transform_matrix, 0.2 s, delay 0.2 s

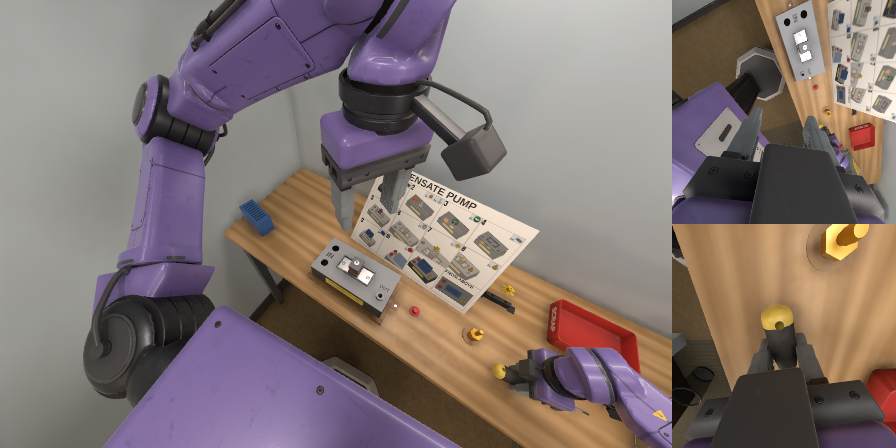R 336 -346 34, 0 1 -100, 100 3 0, 32. L 304 83 470, 0 -2 -100, 78 -63 1, 56. Base. Camera 117 33 689, 54 27 -80, 45 -89 0
right matrix: -0.033 0.999 -0.002 0.336 0.999 0.033 0.007 -0.346 0.007 -0.002 -1.000 0.034; gripper: 0.032
left matrix: 0.628 0.778 -0.004 0.304 0.778 -0.628 -0.025 0.083 -0.022 0.013 -1.000 0.470; gripper: 0.056
base: 0.000 0.000 0.000

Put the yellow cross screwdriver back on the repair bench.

right matrix: -0.033 0.999 -0.002 0.335 0.999 0.033 0.005 -0.345 0.005 -0.001 -1.000 0.028; gripper: 0.023
left matrix: 0.628 0.778 -0.004 0.303 0.778 -0.628 -0.025 0.083 -0.022 0.013 -1.000 0.470
